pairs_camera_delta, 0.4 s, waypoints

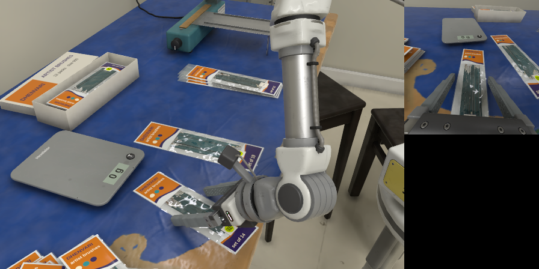R -13 127 732, -62 19 76, 62 -47 63, 80. Camera 552, 0 -80 -60

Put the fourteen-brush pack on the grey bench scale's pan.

position x=-1 y=+2 z=+2 rotation rx=-0.1 ry=+0.1 rz=-0.1 grip=-3
